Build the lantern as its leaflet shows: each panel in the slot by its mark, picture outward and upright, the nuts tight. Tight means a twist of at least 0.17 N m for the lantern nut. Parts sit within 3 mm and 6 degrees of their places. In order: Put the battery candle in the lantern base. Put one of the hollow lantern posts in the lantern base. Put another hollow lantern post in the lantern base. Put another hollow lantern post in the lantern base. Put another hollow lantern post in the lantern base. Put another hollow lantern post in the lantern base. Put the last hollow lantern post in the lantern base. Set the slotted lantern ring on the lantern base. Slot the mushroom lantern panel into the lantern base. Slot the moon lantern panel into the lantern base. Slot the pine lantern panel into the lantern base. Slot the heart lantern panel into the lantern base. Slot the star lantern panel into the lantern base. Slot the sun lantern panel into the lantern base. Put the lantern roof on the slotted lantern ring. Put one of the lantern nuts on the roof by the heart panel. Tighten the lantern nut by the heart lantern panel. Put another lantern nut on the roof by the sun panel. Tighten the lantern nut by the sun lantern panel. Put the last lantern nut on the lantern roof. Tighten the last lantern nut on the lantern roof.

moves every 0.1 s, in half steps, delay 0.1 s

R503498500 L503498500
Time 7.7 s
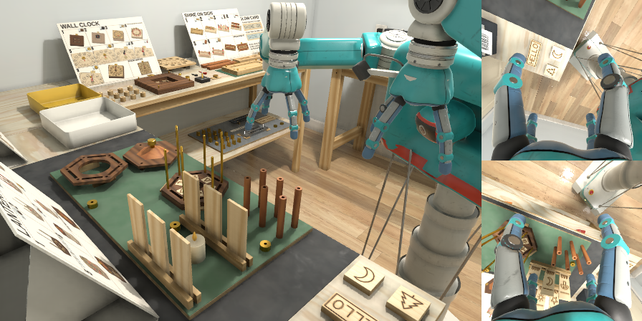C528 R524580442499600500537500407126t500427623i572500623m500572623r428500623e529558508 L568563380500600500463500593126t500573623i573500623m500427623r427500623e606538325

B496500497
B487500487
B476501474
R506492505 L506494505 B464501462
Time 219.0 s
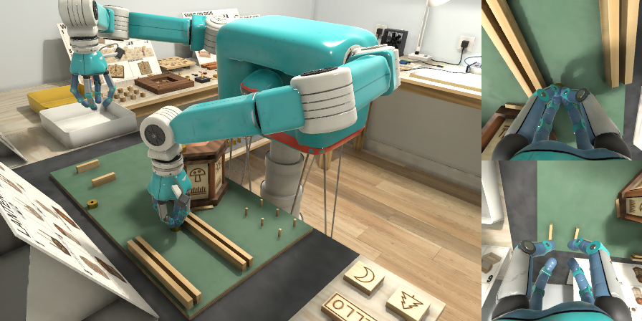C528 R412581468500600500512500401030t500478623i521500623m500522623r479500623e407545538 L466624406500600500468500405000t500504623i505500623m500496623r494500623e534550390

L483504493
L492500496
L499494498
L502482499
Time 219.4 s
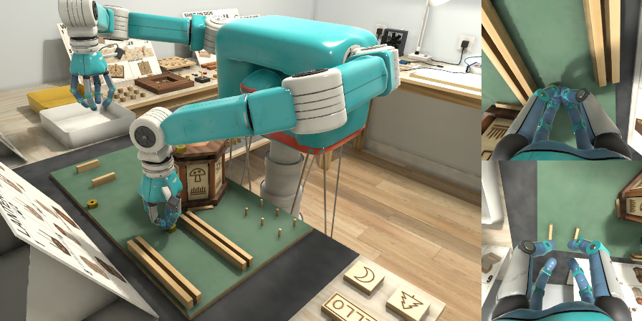C528 R412581467500600500512500401030t500478623i521500623m500522623r479500623e407545538 L463623405500600500468500405000t500504623i505500623m500496623r494500623e532550392

L501476502
hold
hold
hold
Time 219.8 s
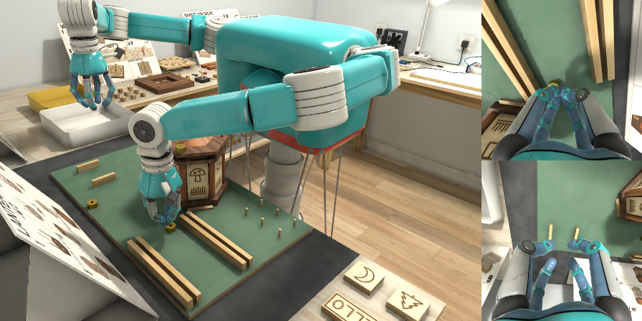C528 R412580467500600500512500401030t500478623i521500623m500522623r479500623e407545537 L463621405500600500468500405000t500504623i505500624m500496623r494500623e532549391

L507470507500492500500t500469471m500541451r541500453
L511448512500484500500t500478481i467500468m500533468r532500469
L507458510t500499495i492500491m500508491r508500491
L503484505500496500500t500515500i513500499m500486499r487500499
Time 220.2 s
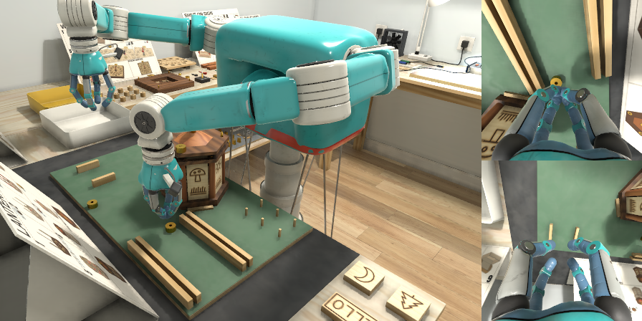C528 R412580467500600500512500401030t500478623i521500623m500522623r479500623e407545538 L464614406500600500475500403000t500505622i506500624m500495623r494500623e534545391

Lt500516501i516500500m500483500r485500501
hold
Li508500501
hold
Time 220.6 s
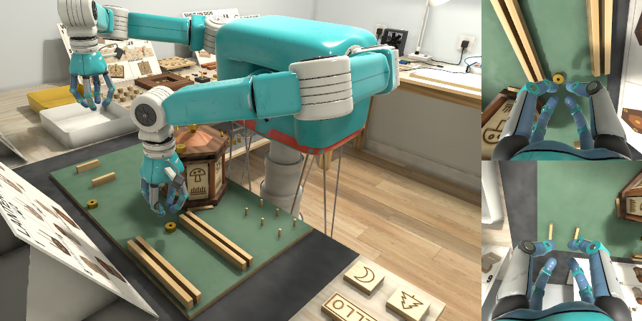C528 R412581467500600500512500401030t500478623i521500623m500522623r479500623e407545538 L464614406500600500475500403027t500521623i520500623m500480623r481500623e534545391

L507498503r498500500
L510498503
L507498503
hold
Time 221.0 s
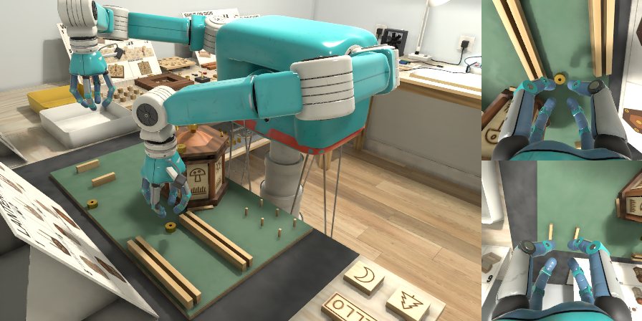C528 R412581467500600500512500401030t500478623i521500623m500522623r479500623e407545538 L466614406500600500475500403030t500521623i521500623m500478623r479500623e535544390

L501498502
hold
L501502502
L501526502
L501550502
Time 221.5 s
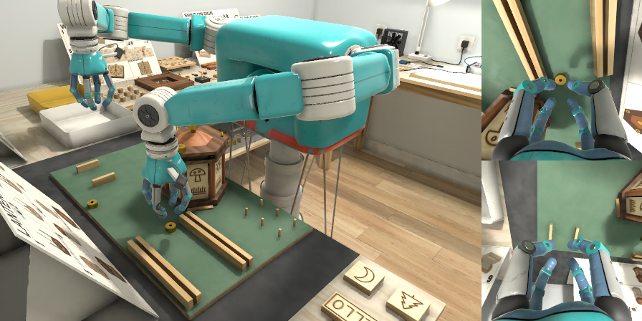C528 R412580467500600500512500401030t500478623i521500623m500522623r479500623e407545538 L466616407500600500475500403030t500521623i522500623m500478623r478500623e534546390

L502556499
L501546502
L501524502
L501506502
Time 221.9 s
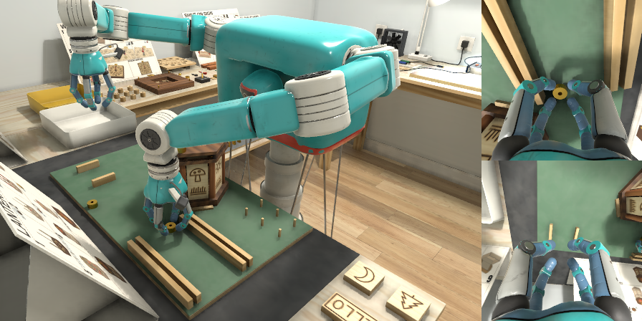C528 R412581467500600500512500401030t500478623i521500623m500522623r479500623e407545538 L465627407500600500475500403030t500521623i522500623m500478623r478500623e533552391

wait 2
Lt500495500i496500500m500505500r505500500
hold
Lt500495500i496500500m500505500r505500500
Lt500495500i495500500m500505500r505500500
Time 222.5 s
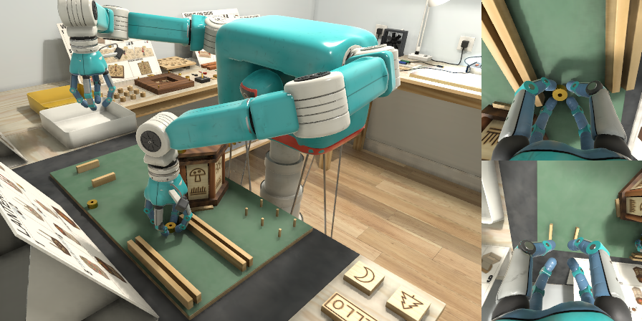C528 R412581467500600500512500401030t500478623i521500623m500522623r479500623e407545538 L465627407500600500475500403022t500517623i519500623m500482623r482500623e533552391

Lt500495500i495500500m500505500r505500500
Lt500501500i499500500m500501500r505500500
Lt500498498i496500498m500504498r503500498
Lt500494497i491500496m500509496r508500496
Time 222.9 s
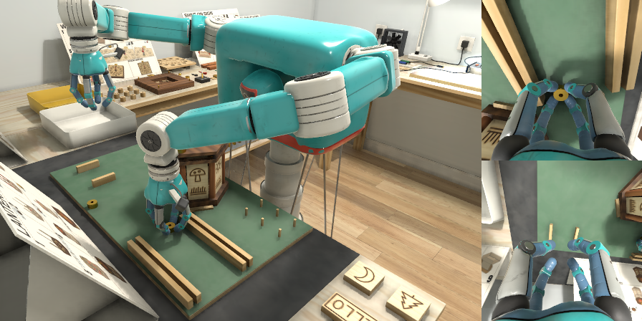C528 R412581467500600500512500401030t500478623i521500623m500522623r479500623e407545538 L465626407500600500475500403019t500516624i517500624m500483624r485500624e533551391

L503484500t500493497i490500496m500509496r508500496
L501456502i491500496
L498420501
L500392503
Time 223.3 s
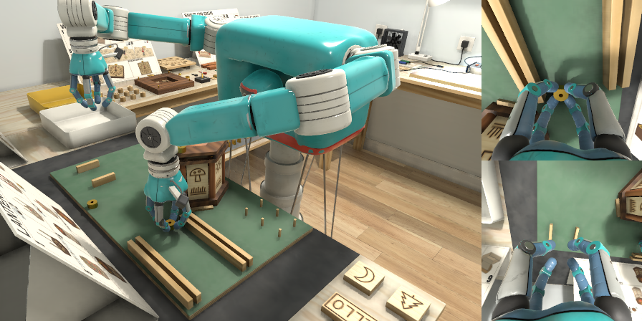C528 R412581467500600500512500401030t500478623i521500623m500522623r479500623e407545537 L466621406500600500476500403017t500514623i516500623m500484623r486500623e534547390

L503376505
L508374511500496500500
L520384532500490500500
L537404562500482500500e520436508
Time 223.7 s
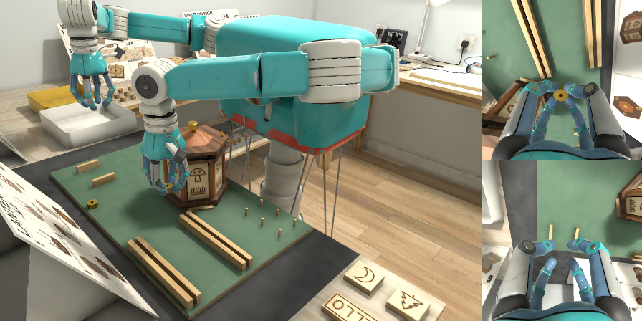C528 R412581467500600500512500401030t500478623i521500623m500522623r479500623e407545538 L467595408500600500478500403017t500514623i516500623m500484623r486500623e538533391

L552428583500476500500e525440507
L560446598500472500500
L563456602502470499500
L563458602502468499500
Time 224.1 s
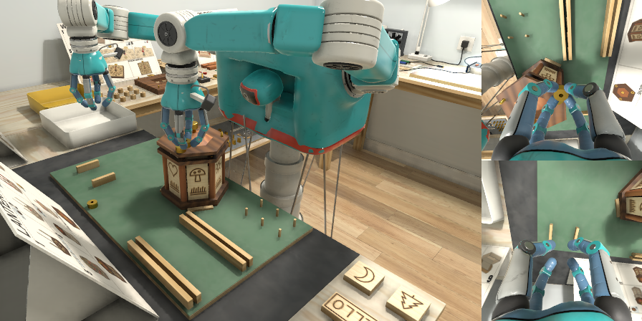C528 R412580467500600500512500401030t500478623i521500623m500522623r479500623e407545538 L478581426499600499496499400017t500514623i516500623m500484623r486500623e543521393

L561468599502470499500
L556488593500472500500
L540518567500480500500
L518546532
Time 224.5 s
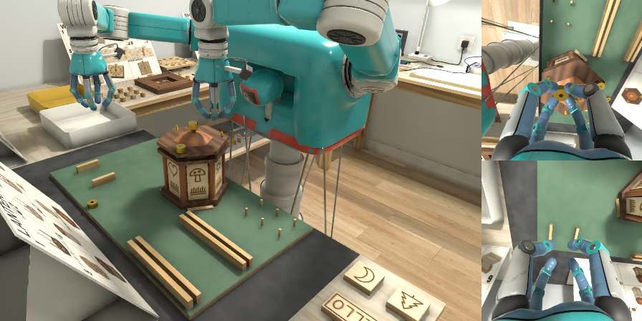C528 R412581467500600500512500401030t500478623i521500623m500522623r479500623e407545537 L490577446499600499517499401017t500514623i516500623m500484623r486500623e542514397

L506546508502498499500
L503522500
hold
hold
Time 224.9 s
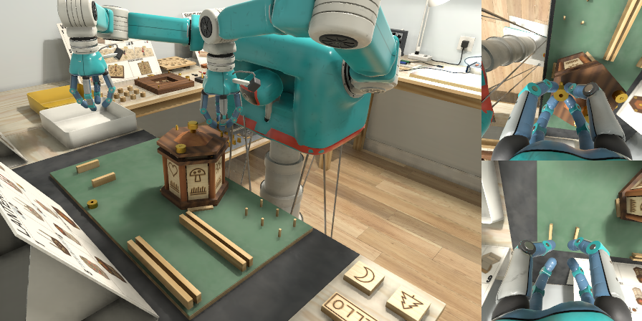C528 R412581467500600500512500401030t500478623i521500623m500522623r479500623e407545537 L492585448500600500519500402017t500514623i516500623m500484623r486500623e541517396

hold
L500506500
L500512500
L501514502
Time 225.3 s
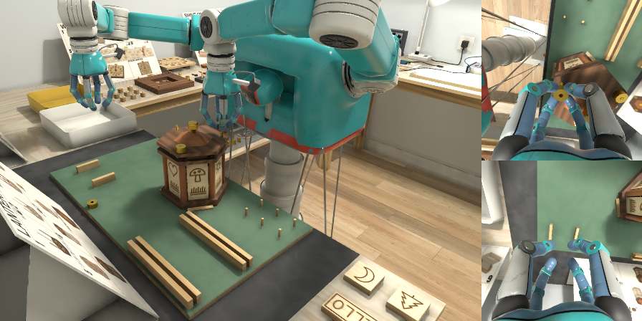C528 R412581467500600500512500401030t500478623i521500623m500522623r479500623e407545538 L492586448500600500519500402017t500514623i516500623m500484623r486500623e540518396

L501510502
L503504500
hold
hold
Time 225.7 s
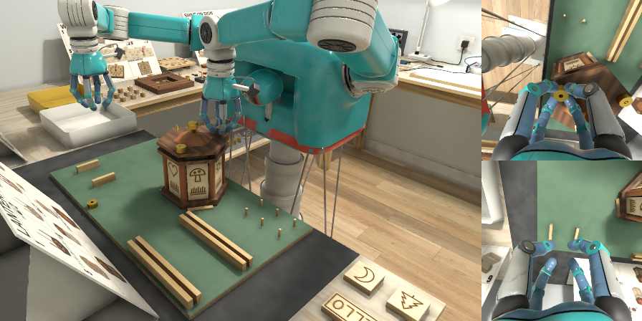C528 R412581468500600500512500401030t500478623i521500623m500522623r479500623e407545538 L492588448500600500519500402016t500514623i516500623m500484623r486500623e540519396

L503490500
L503482500
L501482502
hold
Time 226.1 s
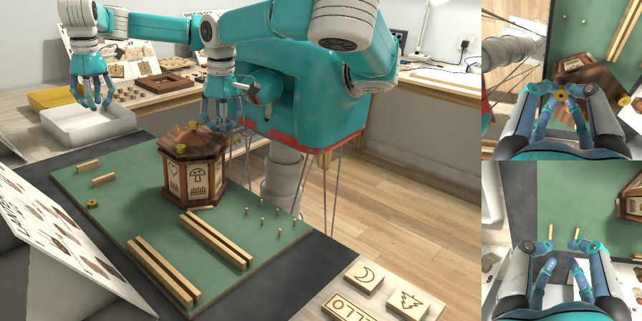C528 R412581467500600500512500401030t500478623i521500623m500522623r479500623e407545538 L492586448500600500519500402016t500514623i516500623m500484623r486500623e540518396

hold
hold
L501502502
L501508502
L503510500
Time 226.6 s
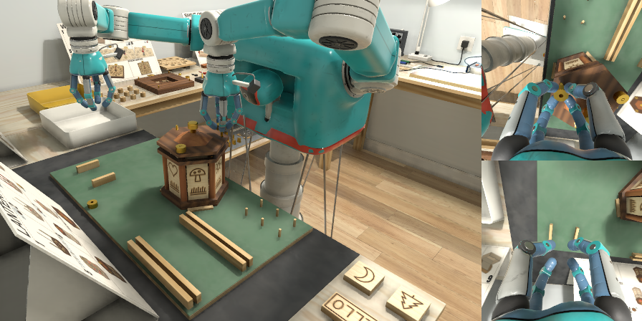C528 R412581467500600500512500401030t500478623i521500623m500522623r479500623e407545538 L492586448500600500519500402016t500514623i516500623m500484623r486500623e540518396

L503508500
Lt500495498i492501496m501508496r508501496
L501498502
hold
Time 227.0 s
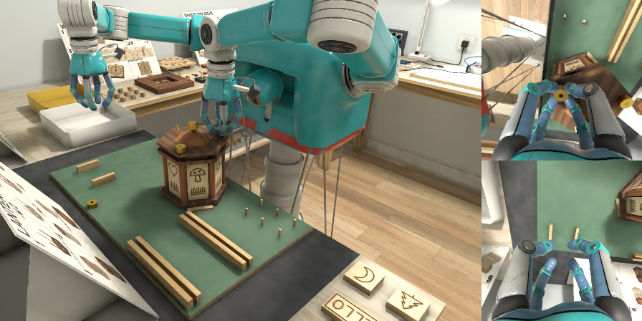C528 R412581467500600500512500401030t500478623i521500623m500522623r479500623e407545538 L492588448500600500519500402016t500515623i516500623m500484623r486500623e540519396

hold
L501500502
L501504502500504500500
L501504502500522500500
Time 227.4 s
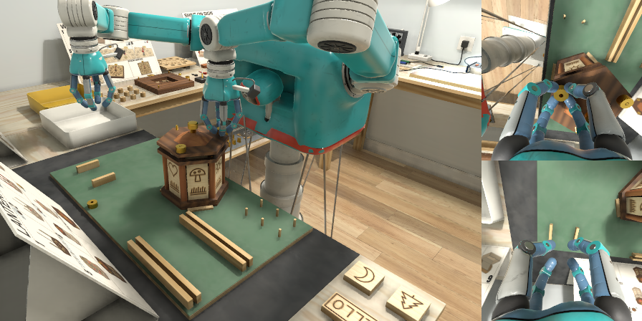C528 R412581467500600500512500401030t500478623i521500623m500522623r479500623e407545538 L492589448500600500519500402016t500515623i516500623m500485623r486500623e539519396

L501500502500548500500
L501496502500578500500i492501496r507501496e499510496
L501496502500600500500i492501497m501508497r507501497
L500496500500610500500i492501497m501508497r507501497
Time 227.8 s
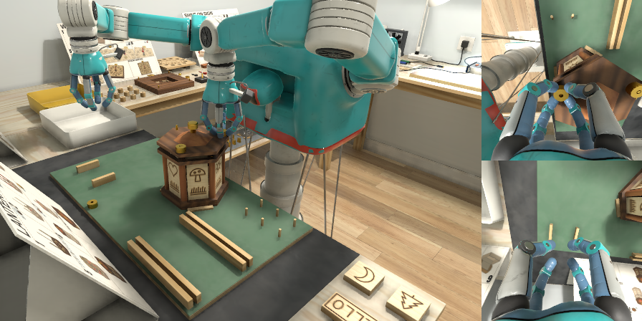C528 R412581467500600500512500401030t500478623i521500623m500522623r479500623e407545537 L492589448500600500475500403016t500514623i516500623m500485623r486500623e539522395

L500496500501612502500i492501497m501508497r507501497
L500496500501612502500i491501496m501508496r508501496
L502496499500612500500i491501496m501509496r508501496
L500498500498612501500i492501496m501509496r508501496
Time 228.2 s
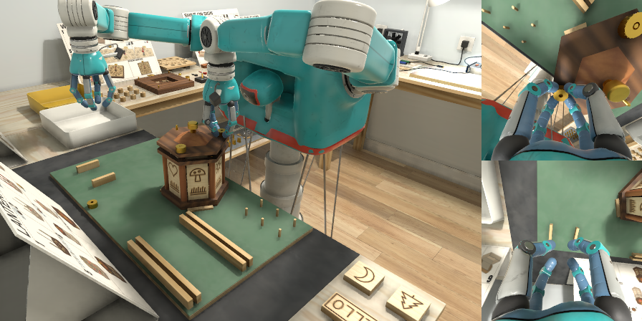C528 R412581467500600500512500401030t500478623i521500623m500522623r479500623e407545537 L492589448500600501412500453016t500514623i516500623m500484623r486500623e538528392

L501498502500612500500i492501496m501508496r508501496
L501496502500614500500i492501496m501509496r508501496
L500496500500614500500i492501496m501508496r507501496e498514497
L500496500500612500500i492501496m501508496r508501496
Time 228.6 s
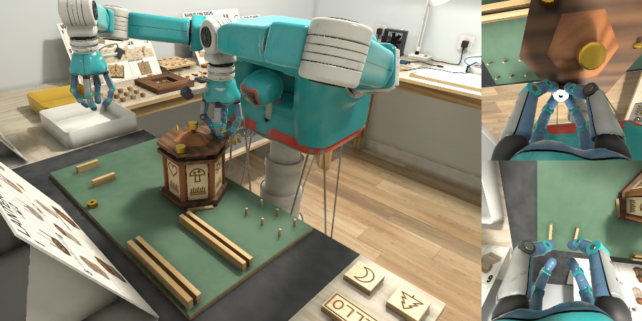C528 R412581467500600500512500401030t500478623i521500623m500522623r479500623e407545538 L492589448500600500406500534016t500514623i515500623m500484623r486500623e537533391

L500496503500612500500i492501497m501508496r508501496
L500496503501612502500i493501497m501508496r508501496
L500496500501614502500
L498496501500612500500
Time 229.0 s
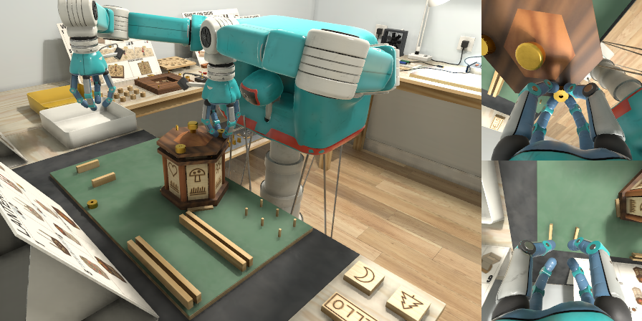C528 R412581467500600500512500401030t500478623i521500623m500522623r479500623e407545538 L492589448500600501462499592016t500514623i515500623m500484623r485500623e537537390

L498496501500610500500
L500498503500610500500i493501497m501508497r509501496
L500496503500612500500i494501497r509501496e496510501
L498496501500612500500
